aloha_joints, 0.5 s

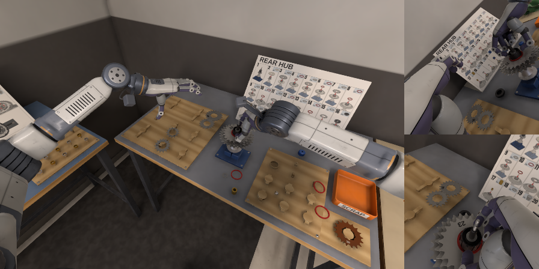R joints 71 29 -80 96 44 -59 84, 621 5 128, 2 43 -90, 100 -3 0, 25, tips 16 19 107, 16 74 107, 6 45 63, -10 43 56, -22 42 51. L joints 53 52 -43 89 103 -54 -41, 625 212 198, 22 -35 -91, -48 78 -41, 96, tips 15 36 107, 22 -130 107, 4 -130 108, -13 -131 105, -31 -125 84. Torso joints 709. Base. Head 13 45. Camera 129 19 596, 68 16 -71, 23 -97 0
[0.922, 0.904, -0.756, 1.554, 1.803, -0.937, -0.716, 1.00, 0.015, 0.036, 0.107, 0.022, -0.130, 0.107, 0.004, -0.130, 0.108, -0.013, -0.131, 0.105, -0.031, -0.125, 0.084, 1.240, 0.507, -1.389, 1.679, 0.770, -1.023, 1.459, 0.26, 0.016, 0.019, 0.107, 0.016, 0.074, 0.107, 0.006, 0.045, 0.063, -0.010, 0.043, 0.056, -0.022, 0.042, 0.051, 0.709, 0.000, 0.000, 0.000, 0.229, 0.792]

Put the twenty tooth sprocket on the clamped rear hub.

[0.922, 0.905, -0.756, 1.555, 1.803, -0.937, -0.715, 1.00, 0.014, 0.036, 0.106, 0.022, -0.130, 0.107, 0.004, -0.130, 0.108, -0.012, -0.131, 0.104, -0.031, -0.125, 0.083, 1.248, 0.510, -1.384, 1.685, 0.778, -1.032, 1.457, 0.32, 0.016, 0.015, 0.107, 0.016, 0.078, 0.108, 0.006, 0.043, 0.073, -0.010, 0.041, 0.065, -0.021, 0.040, 0.058, 0.709, 0.000, 0.000, 0.000, 0.229, 0.792]
